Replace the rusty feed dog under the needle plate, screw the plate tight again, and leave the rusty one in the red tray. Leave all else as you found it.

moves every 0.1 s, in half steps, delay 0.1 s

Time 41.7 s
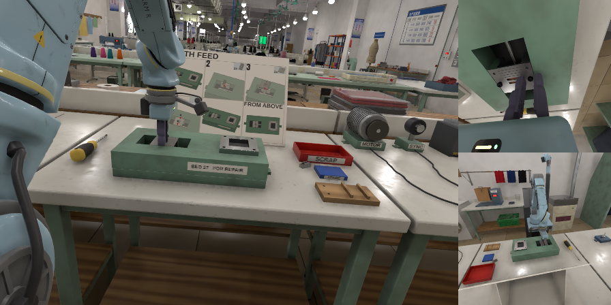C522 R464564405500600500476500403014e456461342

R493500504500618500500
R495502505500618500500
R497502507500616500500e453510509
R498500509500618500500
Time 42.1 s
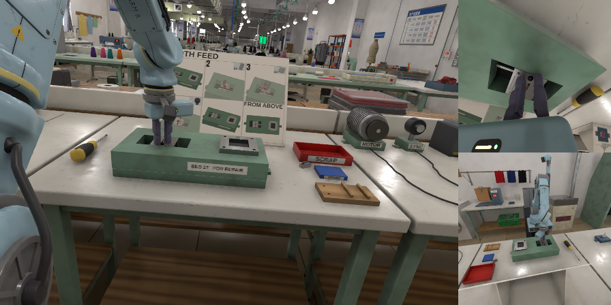C522 R463564405500600499415500448014e450462343

R498500509500618500500
R501500506500618500500
R503500505500616500500
R503500505500616500500
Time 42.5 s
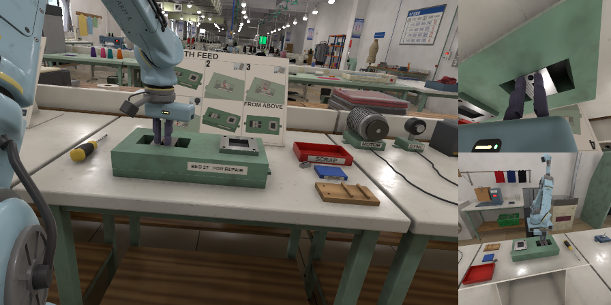C522 R462564407500600500406500535014e440465345

R505500505500618500500e450526514
R507502505500618500500
R507502503500618500500
R508500500500618500500
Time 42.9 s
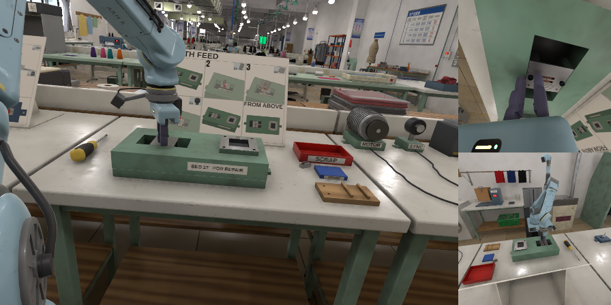C522 R464564408500600500480500598014e427472348

R508500498500616500500
R507502496500616500500e448542514
R507502494500618500500
R503500495500618500500
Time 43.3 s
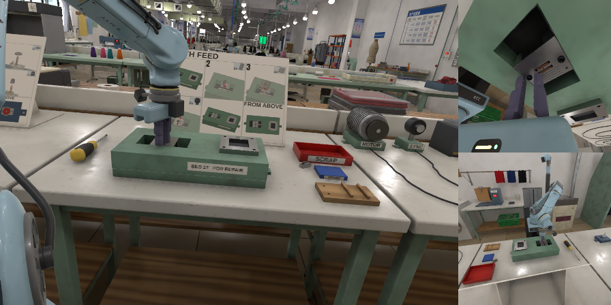C522 R465564408500600499564500577014e416481351

R505500495500616500500
R503502493500616500500
R500502492500618498500
R498502492502618498500
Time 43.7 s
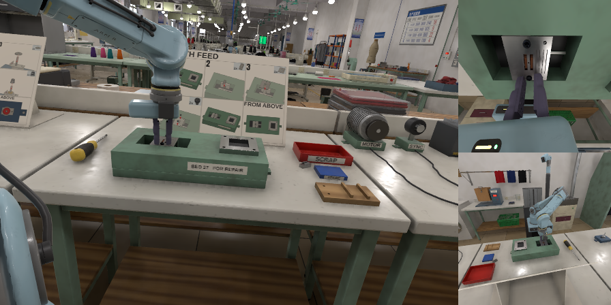C522 R466564407500600499600500498014e407492354

R496500493502618500500
R497500495500618500500
R496502499500614500500
R494502501500576500500
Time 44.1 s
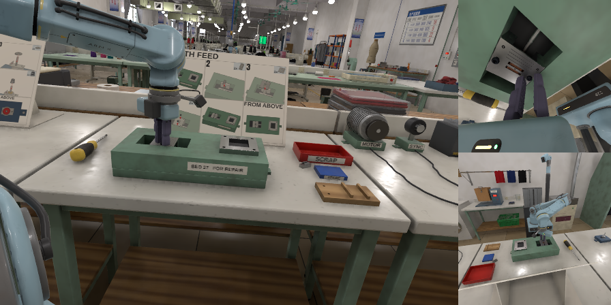C522 R465564405500600499560500420014e400506357

R498500498500528500500
hold
R500500500500500498500
hold
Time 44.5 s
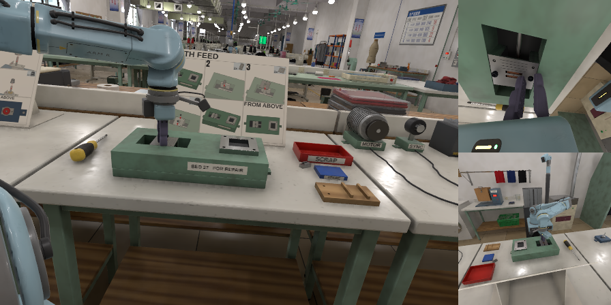C522 R464564405500600500540500409014e399508358

R500500500500500500500
R502500500500500500485
R500500502500494500500e500504502
R500500502500482500500
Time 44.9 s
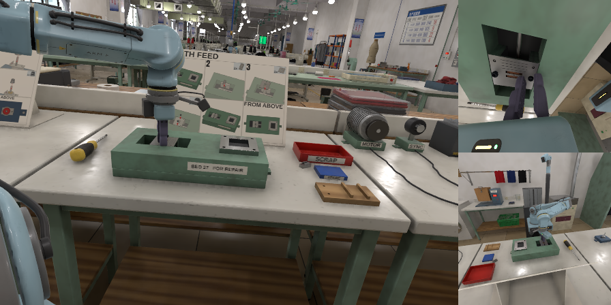C522 R465564405500600500540499408014e399508358

R502500502500448500500
R504500499498408500500
R504500501498390500500
R504500501498384500500
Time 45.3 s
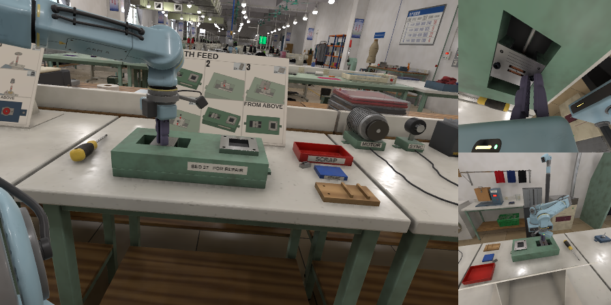C522 R465564406501600500579499439007e403499356

R502500502498382500500
R502500502498382500500
R502500502498382502500e544444486
R502500502498380500500
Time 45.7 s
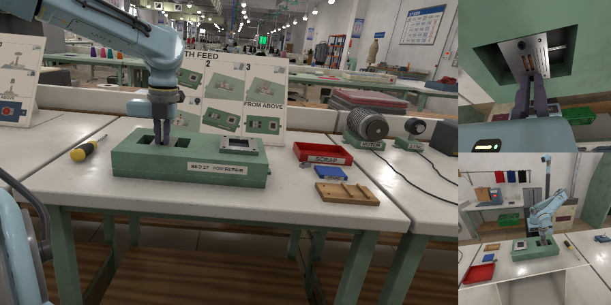C522 R465564407501600500598500522007e411486352

R500500502498380500500
R500500502500382500500
R500500500500384500500
R500500500500382498500
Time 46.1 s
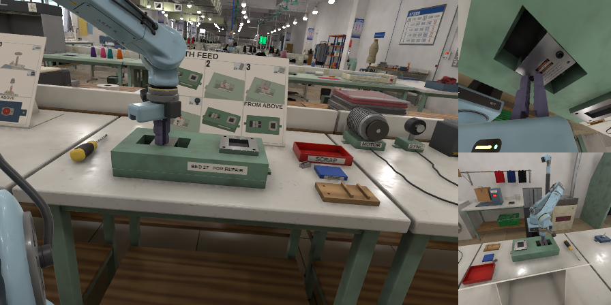C522 R464564408500600500554500584007e419477350

R500500500500382498500
R500500500500380498500e545472490
R500500500500382498500
R500500500500382498500
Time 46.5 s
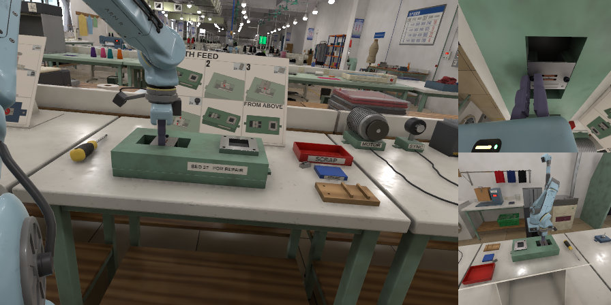C522 R463564407500600500458500591007e433469346

R500498498500382500500
R500498498500380500500
R502498498500384500500
R502498498502382500500
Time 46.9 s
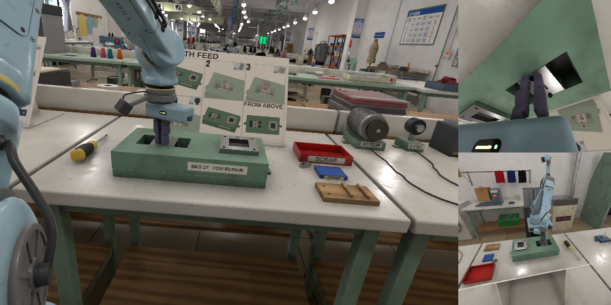C522 R463564406500600499403500525007e443464344

R502498498502382500500e537488492
R502498498500384500500
R503498497500382500500
R503498497502384500500
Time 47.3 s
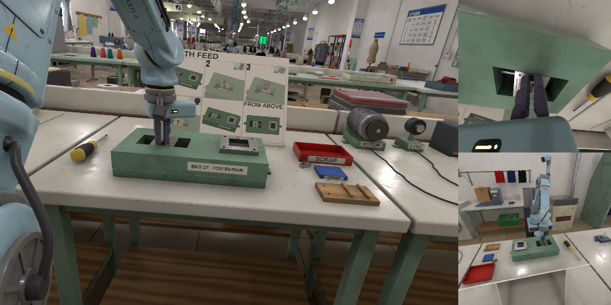C522 R463564406500600499420499440007e452462343

R504498499502382500500
R504498499500384500500
R504498499500386500500
R504498499500382500500
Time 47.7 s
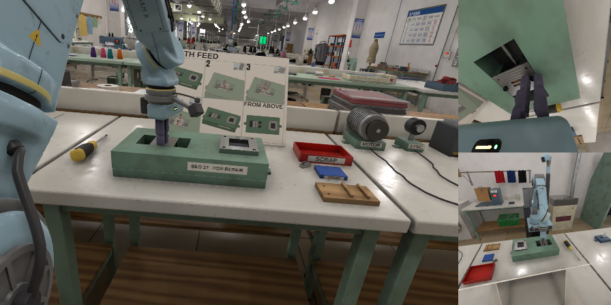C522 R464564405501600500497500400007e461462342

R504498501498384500500e533502499
R504498501498388500500
R504498499500424500500
R502498500500470500500
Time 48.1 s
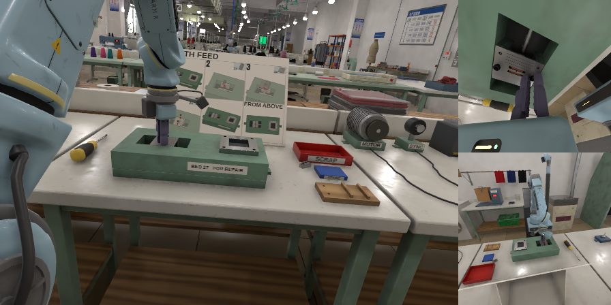C522 R465564406500600500572500431007e468462342

R502498498
hold
R502498498500504500510
R501498496500540500508
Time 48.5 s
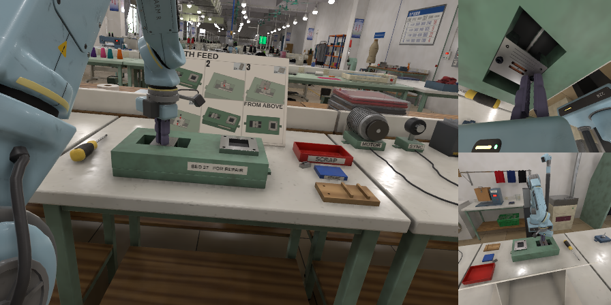C522 R465564406500600500576500435007e468462342

R500498492498586500500
R496500493500608500500
R495502497500610500500
R494500499500614500500
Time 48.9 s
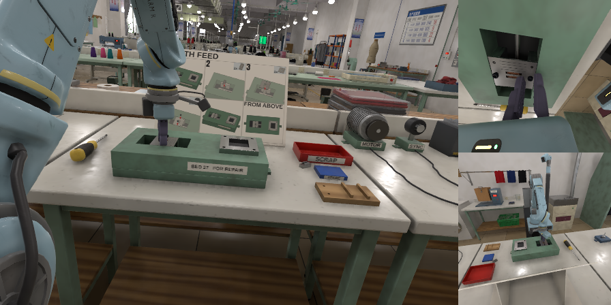C522 R464564405500600500514500401015e462461341

R492500502500618500500
R492500502500616500500e454502504
R493502504500616500500e452506505
R493502506502616500500e456508506
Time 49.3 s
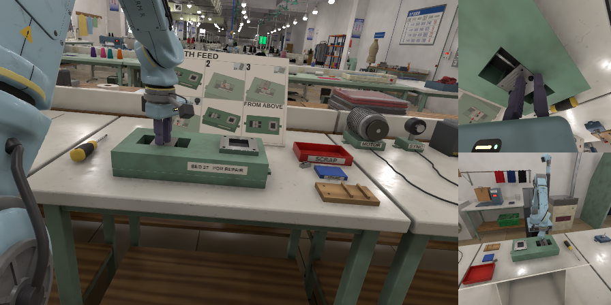C522 R463564405500600499430499428015e452462342

R497500507502616500500e458508505
R499498506500618500500
R499500506500616500500
R499502506500618500500
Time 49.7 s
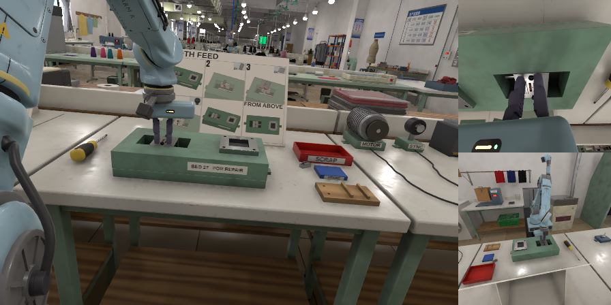C522 R462564406500600500400500509015e443464344

R502502508500618500500
R504500507500620500500e452522513
R505500505500616500500e450524514
R505500503500616500500
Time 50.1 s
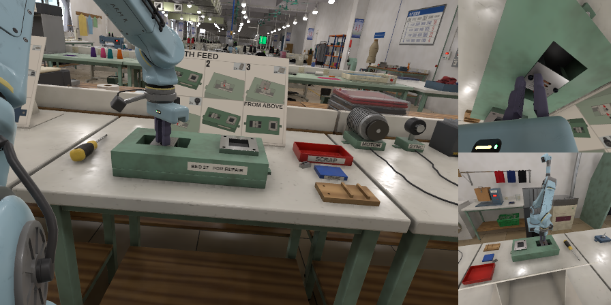C522 R463564408501600499445501583015e433469346

R507502503500618500500
R508502500500616500500
R508500498500616500500
R507500496502618500500e450540514
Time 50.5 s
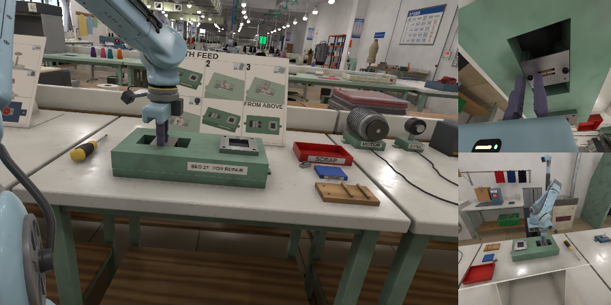C522 R465564408500600499532501595015e423475349

R505502497502616500500e448544514
R505502495500616500500
R505500495500618500500
R503500493500616500500
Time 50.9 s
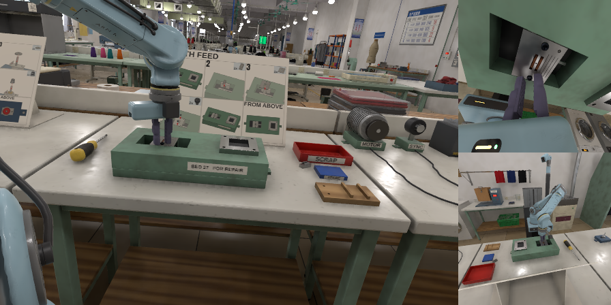C522 R466564407500600499594500535015e412485353

R500502492502618500500
R500502492502616500500
R498502492500618500500e458568516
R497500495500618500500
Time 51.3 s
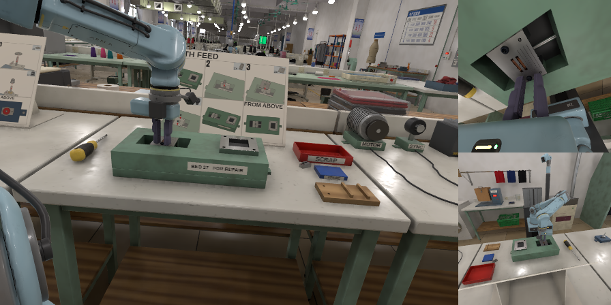C522 R466564406500600500586500449015e403498356

R493500497500616498500
R494500499500588500500
R498502500500538500500
hold
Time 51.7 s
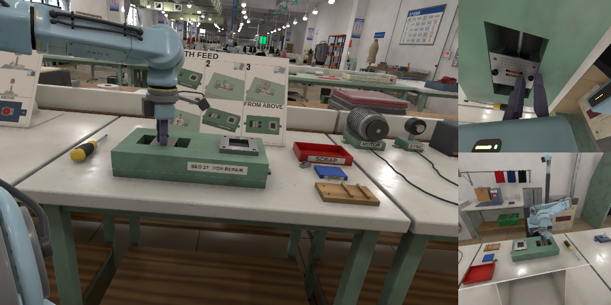C522 R465564405500600500540500409015e399508358

R500500500500500500500
hold
R500500500500500500485
R500500500500494500500
R500500502500486500500
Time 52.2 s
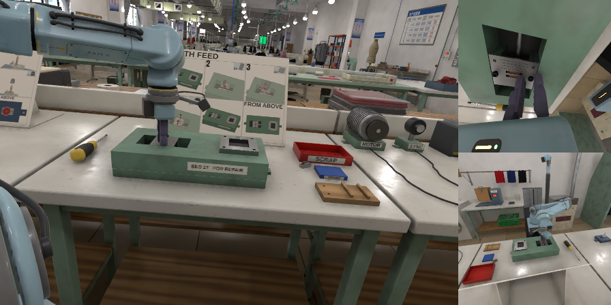C522 R464564406500600500542500409010e399508358

R502500502500456500500
R504500501500416500500
R504500501498390500500
R504500501498382498500
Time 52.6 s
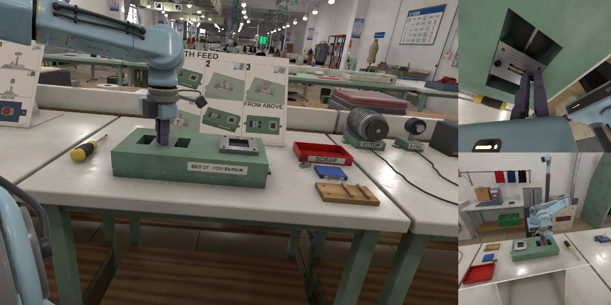C522 R465564406500600500583500444008e403499356

R502500502500380500500
R502500502498382500500
R502500502498382500500e544446486
R502500502498382500500
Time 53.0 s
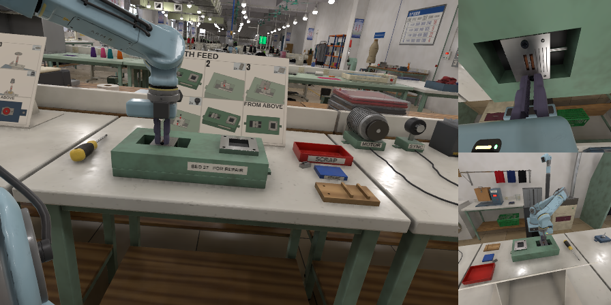C522 R465564407500600500596500529007e411486352

R500500502498380500500
R500500502498382500500
R500500502500384500500
R500500500500382500500
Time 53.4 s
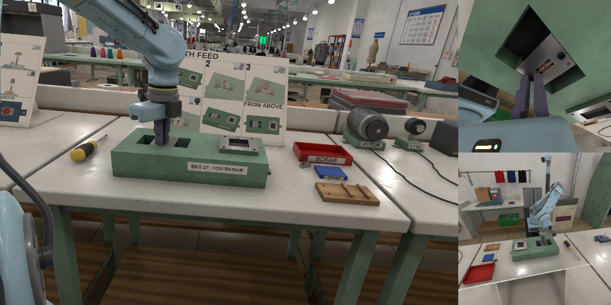C522 R464564407500600500548501588007e419478350

R500500500500380498500e544468488
R500500500500382498500
R500500500500384498500
R500500498500380498500
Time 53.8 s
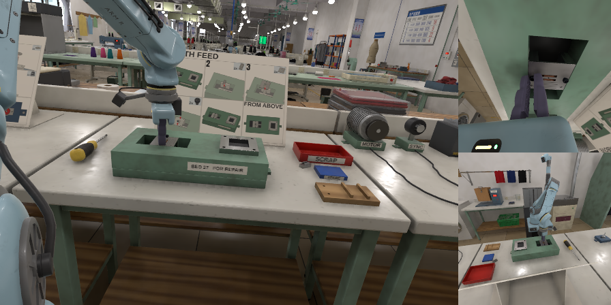C522 R463564407500600499452501588007e432469346

R500498498500382500500
R500498498500380500500
R502498498502384500500
R502498498502382500500e537486492
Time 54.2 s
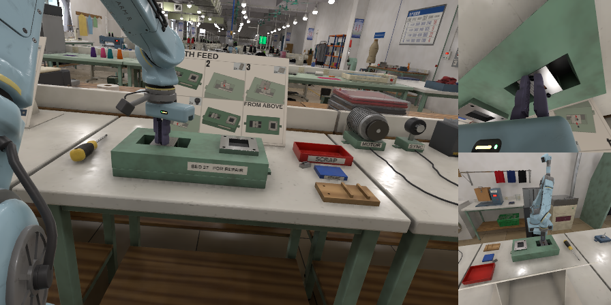C522 R463564406500600499402500518007e443464344

R502498498500382498500
R503498497500384498500
R503498497500384500500
R503498497500384500500
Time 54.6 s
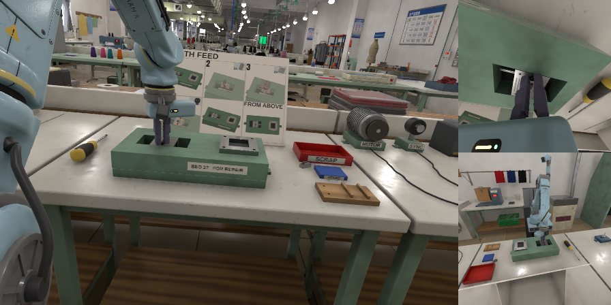C522 R463564406501600499425500434007e451462343

R504498499500384500500
R506498499500384502500
R506498499500382502500
R504498499500384500500
